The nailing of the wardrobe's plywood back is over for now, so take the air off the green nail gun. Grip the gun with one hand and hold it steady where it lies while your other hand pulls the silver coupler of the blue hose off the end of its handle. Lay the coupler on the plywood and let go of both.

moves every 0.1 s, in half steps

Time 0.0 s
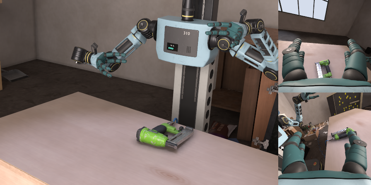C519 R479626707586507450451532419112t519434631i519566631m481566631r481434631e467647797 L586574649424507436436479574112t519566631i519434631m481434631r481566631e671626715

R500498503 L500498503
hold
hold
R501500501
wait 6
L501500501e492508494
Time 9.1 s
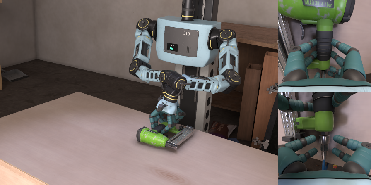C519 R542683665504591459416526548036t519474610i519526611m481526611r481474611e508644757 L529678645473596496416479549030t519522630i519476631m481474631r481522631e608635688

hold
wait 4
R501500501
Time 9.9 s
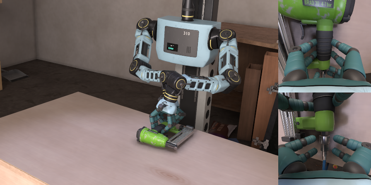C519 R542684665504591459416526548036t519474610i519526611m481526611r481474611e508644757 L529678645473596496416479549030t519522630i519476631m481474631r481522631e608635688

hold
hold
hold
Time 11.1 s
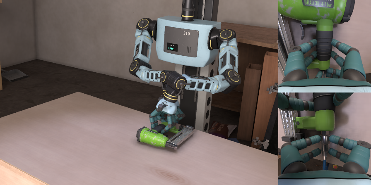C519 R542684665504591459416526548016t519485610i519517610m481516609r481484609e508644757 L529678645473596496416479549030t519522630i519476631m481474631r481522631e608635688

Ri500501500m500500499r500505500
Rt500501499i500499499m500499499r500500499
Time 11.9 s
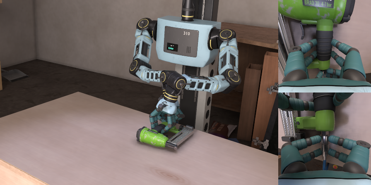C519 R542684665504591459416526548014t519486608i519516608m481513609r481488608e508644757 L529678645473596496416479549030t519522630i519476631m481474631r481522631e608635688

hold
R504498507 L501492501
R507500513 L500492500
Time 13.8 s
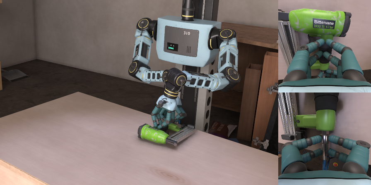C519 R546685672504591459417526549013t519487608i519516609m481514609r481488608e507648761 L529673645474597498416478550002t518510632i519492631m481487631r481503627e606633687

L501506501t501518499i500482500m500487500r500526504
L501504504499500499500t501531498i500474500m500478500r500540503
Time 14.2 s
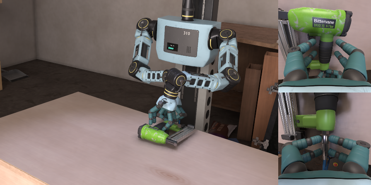C519 R546685672504591459417526549013t519487608i519516609m481514609r481488608e507648761 L529674645475597497416479550048t519535631i519471632m481471632r481536631e607633688

L507490516499502493500t500499500r500500499
L507492519499504493500r500492500
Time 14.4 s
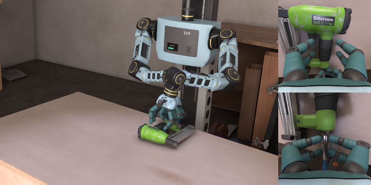C519 R546685672504591459417526549013t519487608i519516609m481514609r481488608e507648761 L530673646476597497416481551052t519536631i519467632m481467632r481541631e607633687

L507496519499504493500
L508498520497504494500
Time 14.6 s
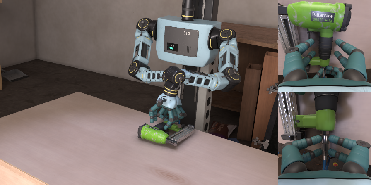C519 R546685672504591459417526549013t519487608i519516609m481514609r481488608e507648761 L531673648479598497416484552052t519534631i519466631m481466632r481535631e607633687

L506500521499502493500
L506500521499502493500
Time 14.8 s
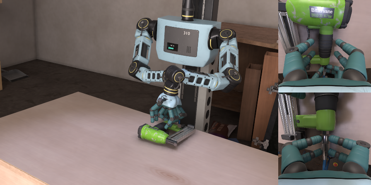C519 R546685672504591459417526549013t519487608i519516609m481514609r481488608e507648761 L532673649481598496416485552052t519534631i519466631m481466632r481535631e608633688

L505502517499502493500
L504502516
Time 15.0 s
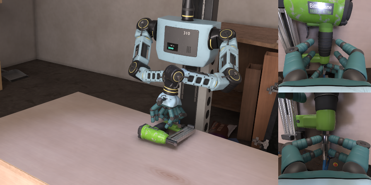C519 R546685672504591459417526549013t519487608i519516609m481514609r481488608e507648761 L532673651482598496416487553052t519534631i519466631m481466632r481535631e608634688

L501506510500502497500
L500512506
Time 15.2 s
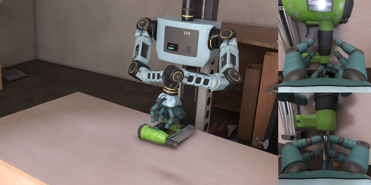C519 R546685672504591459417526549013t519487608i519516609m481514609r481488608e507648761 L532674652483598496416488553052t519534631i519466631m481466632r481535631e608634688

L496522501
L494532500
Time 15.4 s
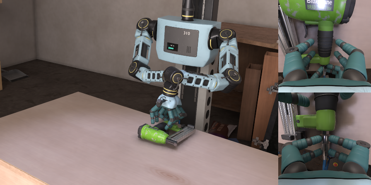C519 R546685672504591459417526549013t519487608i519516609m481514609r481488608e507648761 L532675652483599496416488554052t519534631i519466631m481466632r481535631e608634688

L494534500
L494530500
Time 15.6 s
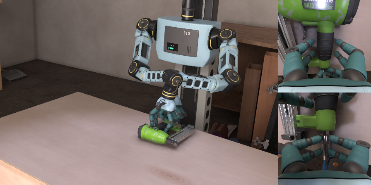C519 R546685672504591459417526549013t519487608i519516609m481514609r481488608e507648761 L531679651483599496416488554052t519534631i519466631m481466632r481535631e607635689

L496522501
L497514503
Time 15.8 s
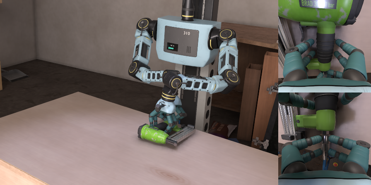C519 R546685672504591459417526549013t519487608i519516609m481514609r481488608e507648761 L531681651483599496416488554052t519534631i519466631m481466632r481535631e607636689

L499508501
hold
hold
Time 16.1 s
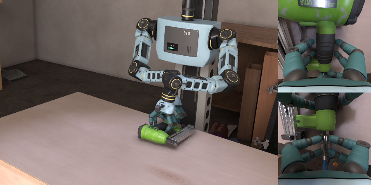C519 R546685672504591459417526549013t519487608i519516609m481514609r481488608e507648761 L531681651483599496416488554052t519534631i519466631m481466631r481535631e607636689

Lt500498501i500503500m500502500r500498501
Lt500495501i500505500m500505500r500495501
Lt500495500i500505500r500495500
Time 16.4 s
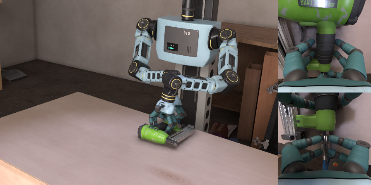C519 R546685672504591459417526549013t519487608i519516609m481514609r481488608e507648761 L531681651484599496416488554048t519532631i519468631m481467631r481533631e607636689

Lt500495500i500506500m500505500r500495500
Lt500495500i500506500m500505500r500495500
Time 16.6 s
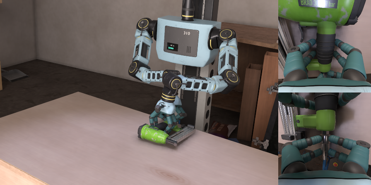C519 R546685672504591459417526549013t519487608i519516609m481514609r481488608e507648761 L531681651484599496416488554042t519529631i519471632m481468631r481530631e607636689

Lt500495500i500506500m500505500r500495500
Lt500499500i500506500m500499500r500495500
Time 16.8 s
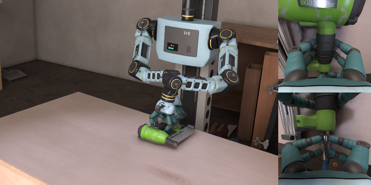C519 R546685672504591459417526549013t519487608i519516609m481514609r481488608e507648761 L531681651484599496416488554037t519527631i519474632m481470631r481528631e607636689

Lt500501500i500506500m500499500r500495500
Lt500496499i500505498m500504499r500496499
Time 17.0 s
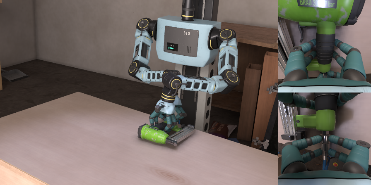C519 R546685672504591459417526549013t519487608i519516609m481514609r481488608e507648761 L531681651483599496417488554035t519527631i519476632m481471631r481525631e607636689

Lt500481494i500526489m500526492r500475490
Lt500469487i500542475m500543479r500458477
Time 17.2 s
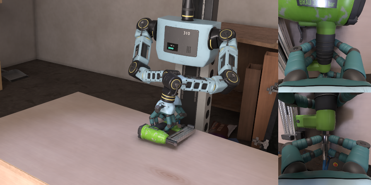C519 R546685672504591459417526549013t519487608i519516609m481514609r481488608e507648761 L531682651483599496416488554030t519525631i519478631m481477630r481523631e607636689

Lt500465481i500549464m500546471r500452466
Lt500466482r500453467
Li500548465m500544472
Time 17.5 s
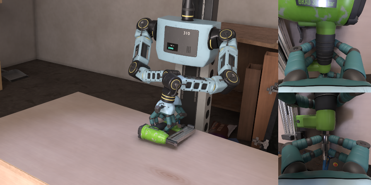C519 R546685672504591459417526549013t519487608i519516609m481514609r481488608e507648761 L531682651484599496416488554029t519523630i519478631m481477630r481522630e607636689

Lr500454468
L500496503499500501500
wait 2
R496498496 L499494496
